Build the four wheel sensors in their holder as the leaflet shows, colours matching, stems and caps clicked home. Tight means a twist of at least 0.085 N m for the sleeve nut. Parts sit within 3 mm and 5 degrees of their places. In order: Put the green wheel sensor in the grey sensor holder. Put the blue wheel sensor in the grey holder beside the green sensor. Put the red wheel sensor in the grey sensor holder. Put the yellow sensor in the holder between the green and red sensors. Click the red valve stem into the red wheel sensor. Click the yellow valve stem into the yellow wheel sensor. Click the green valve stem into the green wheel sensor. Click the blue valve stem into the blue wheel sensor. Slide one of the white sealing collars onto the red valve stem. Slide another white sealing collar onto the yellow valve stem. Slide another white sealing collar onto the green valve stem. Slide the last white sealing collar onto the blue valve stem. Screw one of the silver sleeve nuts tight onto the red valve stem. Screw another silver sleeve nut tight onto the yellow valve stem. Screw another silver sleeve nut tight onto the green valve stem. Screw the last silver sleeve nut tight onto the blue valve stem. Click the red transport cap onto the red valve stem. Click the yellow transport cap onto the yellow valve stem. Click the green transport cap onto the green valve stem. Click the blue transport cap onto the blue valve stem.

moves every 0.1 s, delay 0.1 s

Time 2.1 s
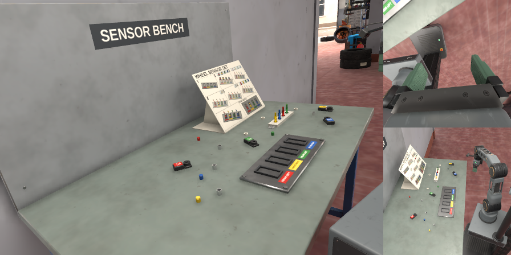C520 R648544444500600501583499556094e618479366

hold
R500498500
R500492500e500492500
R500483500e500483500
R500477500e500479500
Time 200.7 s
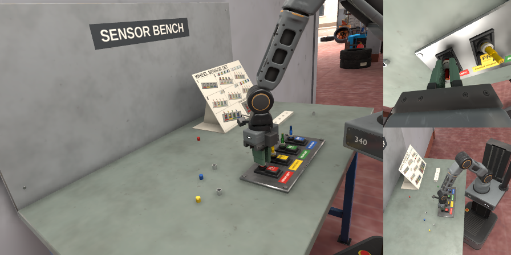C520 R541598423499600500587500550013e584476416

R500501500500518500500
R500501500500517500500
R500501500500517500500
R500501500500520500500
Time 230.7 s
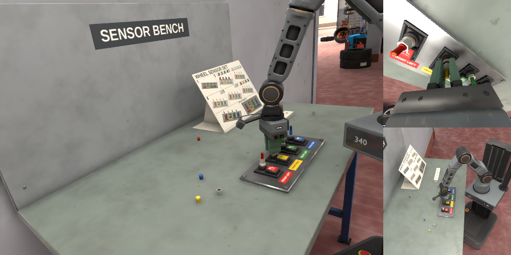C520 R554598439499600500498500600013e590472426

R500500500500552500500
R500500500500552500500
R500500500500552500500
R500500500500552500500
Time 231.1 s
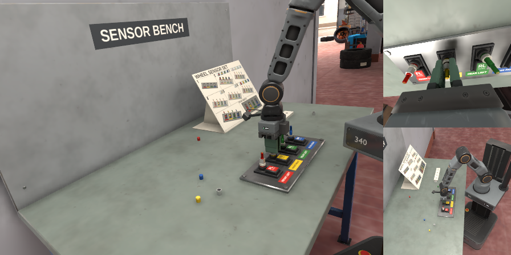C520 R554598439499600500571500571013e590472426

R500500499500553500500
R500500499500553500500
R500500500500552500500
R500500500500552500500
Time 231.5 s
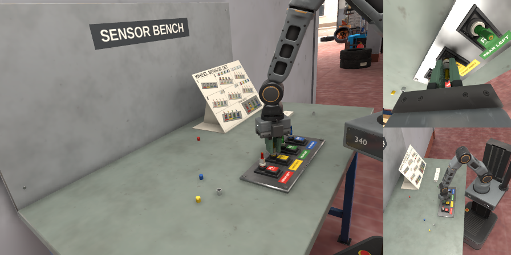C520 R554598439499600500600501508013e590472426

R499500500500552500500
R499500500501552500500
R500500500501552500500
R500500500500552500500
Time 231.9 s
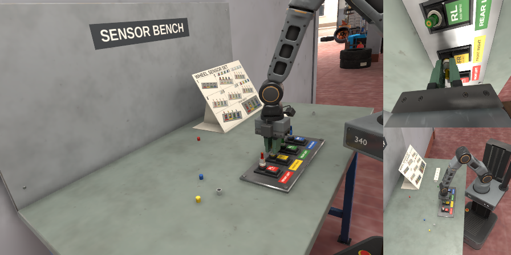C520 R554598439499600500568501427013e590473425

R500500500500552500500
R500500500500549500510
R500500500500530500500
hold
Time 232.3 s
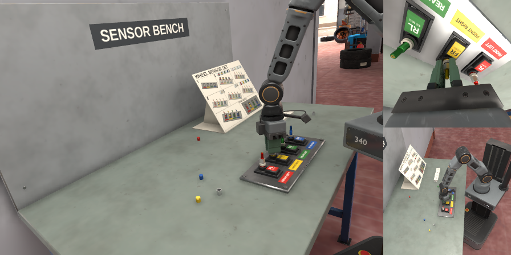C520 R554598439499600500496500400013e590473425

R500500500500501500500
hold
hold
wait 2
R500500500500478500500
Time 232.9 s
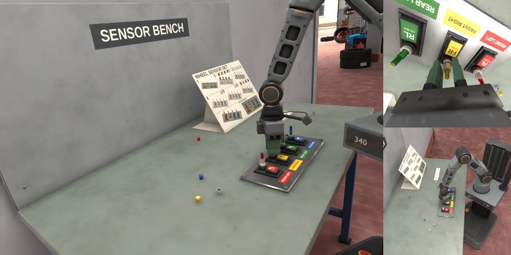C520 R554598439499600500488500401023e590473426

R500500500500455500500
R500500500500448500500
R500500500500448500500
R500500500500448500500
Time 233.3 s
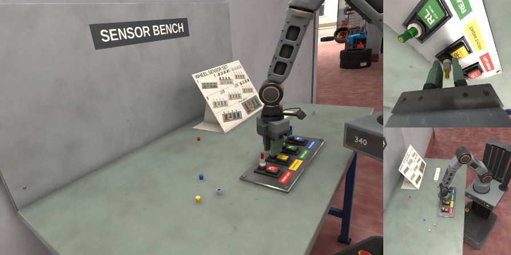C520 R554598439499600501549501413023e590473425

R500500500500448500500
R500500500500447500500
R500500500500448500500
R500500500499448500500
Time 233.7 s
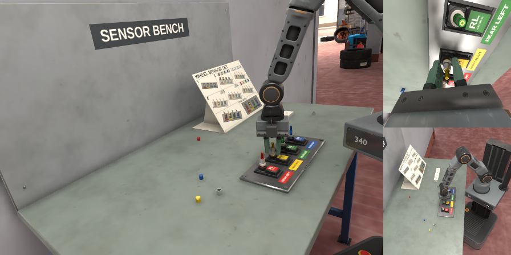C520 R554598439499600501597501475023e590473425

R500500500499447500500
R500500500500448500500
R500500500500448500500
R500500500500448500500
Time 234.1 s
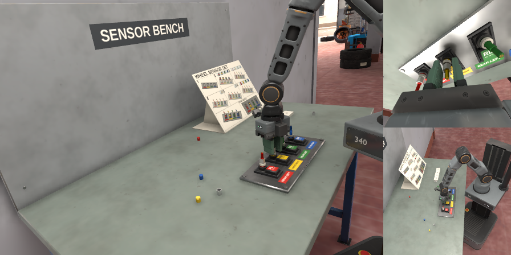C520 R554598439499600500585501553023e590473426

R500500500500448500500
R500500500500448500500
R500500500500448500500
R500500500500448500500
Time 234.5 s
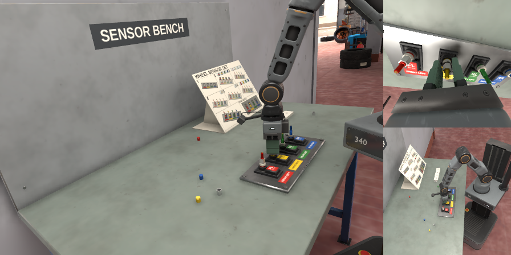C520 R554598439499600500531500595023e590473426

R500499500500447500500
R500499500500447500500
R500500500500448500500
R500500500500448500500
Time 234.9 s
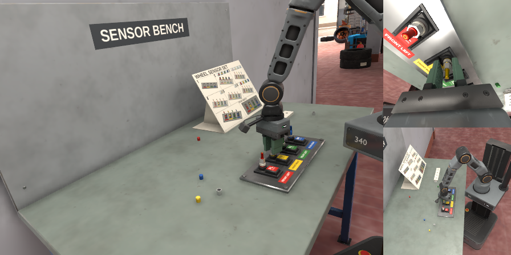C520 R554598439499600500452500588023e590472426

R500500500500448500500
R500500500500448500500
R500500500500448500500
R500500500500448500500
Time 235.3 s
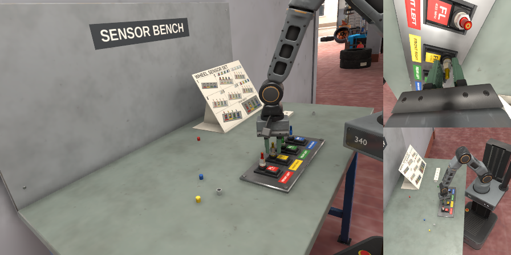C520 R554598439500600500401500517023e590473426

R500500500500451500500
R500500500500470500500
R500500500500490500500
hold
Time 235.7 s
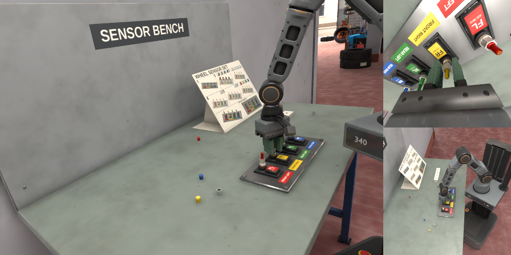C520 R554598439500600501408500461023e590473425

R500500500500501500477
hold
hold
hold
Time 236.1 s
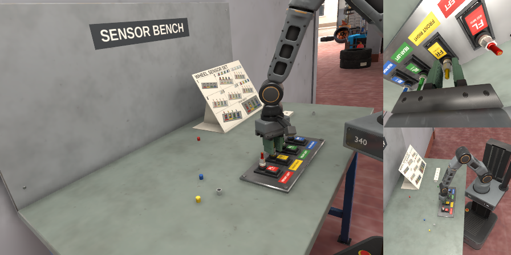C520 R554598439500600501408500461023e590473425

hold
hold
hold
hold
R500500500500522501500
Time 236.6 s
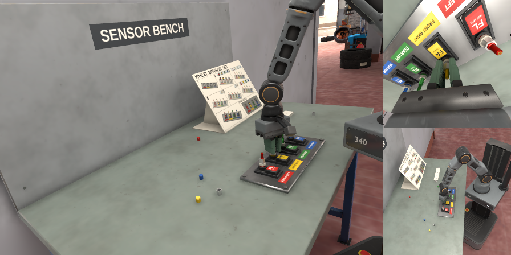C520 R554598439500600501408500461013e590473425

R500500500500544501500
R500500500500551500500
R500500500500552500500
R500500500500552500500
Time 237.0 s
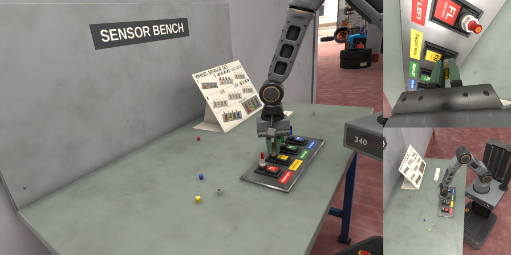C520 R554598439499600500403499523013e590472426

R500500500500550500500
R499500500500538500500
R499500500500525500500
R500500500500518500500
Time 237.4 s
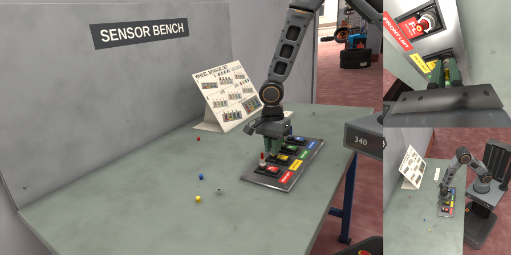C520 R554598439499600500437499578013e590473425

R500500500500517500500
R500500500500517500500
R500500500500520500500
R500500500500532500500
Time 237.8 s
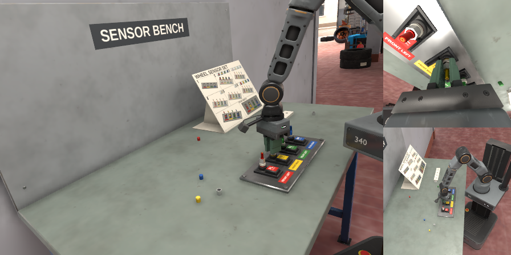C520 R554598439499600500460499592013e590473425

R500500500500545500500
R500500500500551500500
R500500500500552500500
R500500500500552500500
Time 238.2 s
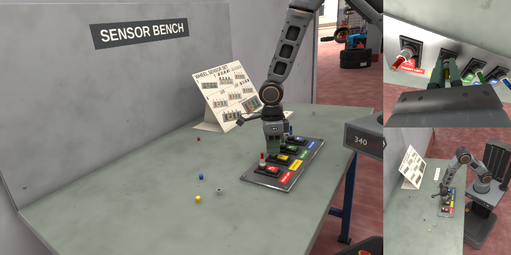C520 R554598439499600500527500596013e590473426

R500500500500552500500
R500500500500553500500
R500500500500553500500
R500500500500552500500
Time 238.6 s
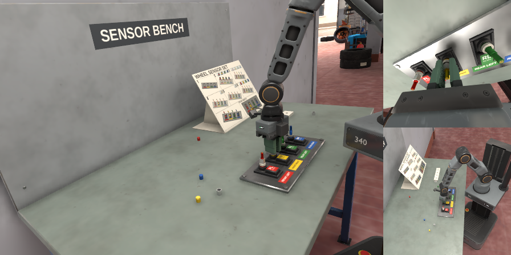C520 R554598439499600500588500547013e590473426

R500500500500552500500
R500500499500552500500
R500500499500552500500
R500500500500553500500
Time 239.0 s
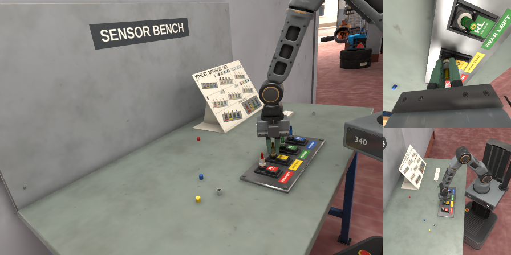C520 R554598439499600500598501479013e590473426

R500500500500550500500
R500500500500537500500
R500500500500524500500
R500500500500518500500
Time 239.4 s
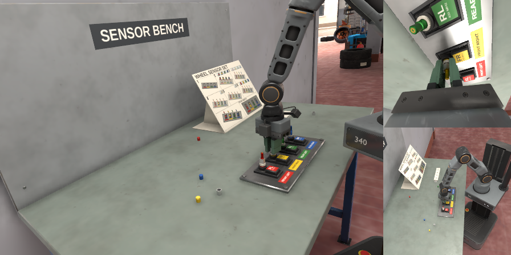C520 R554598439499600500557500418013e590473426

R500500500500517500500
R500500500500517500500
R500500500500520500500
R500500500501532500500
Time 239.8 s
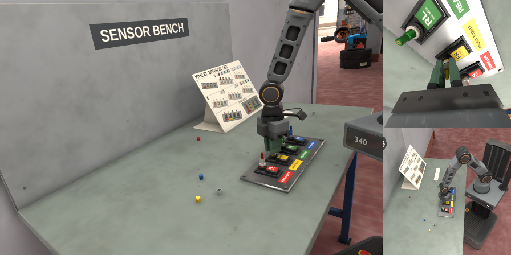C520 R554598439499600500532500405013e590473426

R500501500501541500510
R499500500500529500500
hold
R500500500
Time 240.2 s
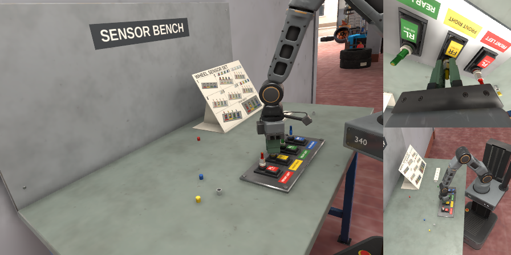C520 R554598439499600501489501401013e590473426

R501500500500500500500
R500500500
hold
hold
R500500500500477500500
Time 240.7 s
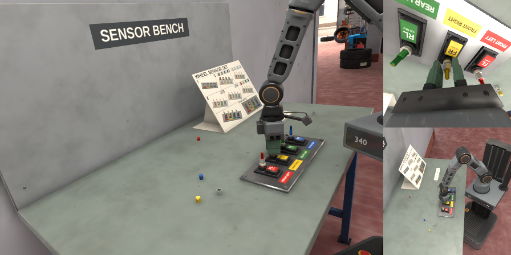C520 R554598439499600500487500401023e590473426

R500500500500455500500
R500500500500448500500
R500500500500448500500
R500500500500448500500
